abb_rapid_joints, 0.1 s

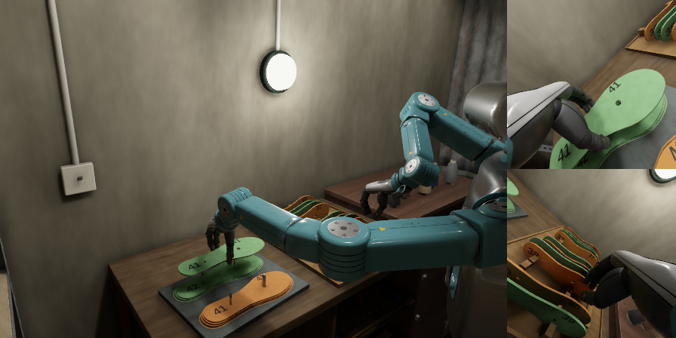R joints 130 6 -108 128 77 -98 139, 402 -48 148, 15 -11 -98, 92 -35 18, 13, tips 15 33 124, 24 61 125, 7 61 125. L joints 92 43 -79 57 89 -53 -8, 692 335 92, 3 -4 -100, -94 33 -4, 62, tips 15 -7 125, 23 -86 126, 6 -81 125. Torso joints 265. Base. Camera 115 996 614, 55 -78 -30, -81 -58 0
T_ROB_R: MoveAbsJ [130.0,5.5,-108.3,128.1,77.2,-97.8,139.2], vmax, fine, tool0;
T_ROB_R: g_MoveTo 12.9;
T_ROB_R: Set_thumb [15.2,33.0,124.3];
T_ROB_R: Set_index [23.8,60.8,125.3];
T_ROB_R: Set_middle [6.6,61.1,125.4];
T_ROB_L: MoveAbsJ [91.6,43.4,-79.0,57.2,88.9,-52.8,-8.1], vmax, fine, tool0;
T_ROB_L: g_MoveTo 62.0;
T_ROB_L: Set_thumb [15.2,-6.6,124.6];
T_ROB_L: Set_index [23.1,-86.2,126.0];
T_ROB_L: Set_middle [6.4,-81.0,125.2];
Set_torso [265.4];
Set_base [0.0,0.0,0.0];

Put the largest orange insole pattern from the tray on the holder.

T_ROB_R: MoveAbsJ [130.8,4.1,-109.8,130.3,76.2,-97.8,139.5], vmax, fine, tool0;
T_ROB_R: g_MoveTo 13.0;
T_ROB_R: Set_thumb [15.4,33.1,124.4];
T_ROB_R: Set_index [23.7,60.5,125.3];
T_ROB_R: Set_middle [6.6,61.8,125.7];
T_ROB_L: MoveAbsJ [92.2,41.8,-80.6,54.6,85.9,-53.3,-5.0], vmax, fine, tool0;
T_ROB_L: g_MoveTo 47.0;
T_ROB_L: Set_thumb [15.8,-21.4,123.9];
T_ROB_L: Set_index [22.8,-81.9,126.0];
T_ROB_L: Set_middle [6.3,-71.6,123.4];
Set_base [0.0,-0.1,0.0];
